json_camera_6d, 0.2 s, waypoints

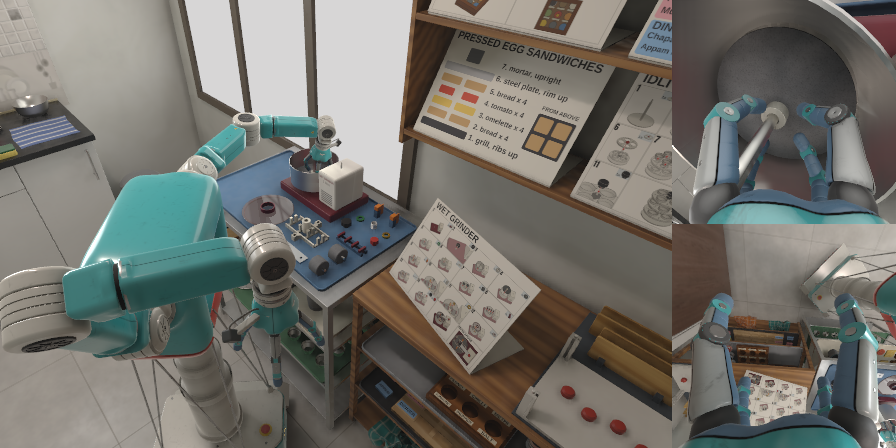R -100 210 760, 0 78 63, -7 -62 78, 126, tips 0 -73 123, 72 0 123, 0 72 123, -72 0 123. L -75 -220 1750, -18 63 75, 98 18 9, 48, tips 0 28 124, 34 0 123, 0 -34 123, -25 0 123. Base. Camera 1035, 0 -78 -63
{"right": {"position": [-0.100, 0.210, 0.760], "rotation": [-0.998, 0.041, -0.056, -0.069, -0.624, 0.778], "gripper": 0.126, "thumb": [0.000, -0.073, 0.123], "index": [0.072, 0.000, 0.123], "middle": [0.000, 0.072, 0.123], "ring": [-0.072, 0.000, 0.123]}, "left": {"position": [-0.075, -0.220, 1.750], "rotation": [0.079, -0.752, 0.654, 0.980, 0.178, 0.086], "gripper": 0.048, "thumb": [0.000, 0.028, 0.124], "index": [0.034, 0.000, 0.123], "middle": [0.000, -0.034, 0.123], "ring": [-0.025, 0.000, 0.123]}, "base": [0.000, 0.000, 0.000]}

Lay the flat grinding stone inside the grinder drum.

{"right": {"position": [-0.100, 0.210, 0.760], "rotation": [-0.998, 0.041, -0.056, -0.069, -0.625, 0.778], "gripper": 0.126, "thumb": [0.000, -0.073, 0.123], "index": [0.072, 0.000, 0.123], "middle": [0.000, 0.072, 0.123], "ring": [-0.072, 0.000, 0.123]}, "left": {"position": [-0.075, -0.253, 1.723], "rotation": [0.079, -0.752, 0.655, 0.981, 0.177, 0.085], "gripper": 0.060, "thumb": [0.000, 0.037, 0.123], "index": [0.037, 0.000, 0.123], "middle": [0.000, -0.037, 0.123], "ring": [-0.037, 0.000, 0.123]}, "base": [0.000, 0.000, 0.000]}
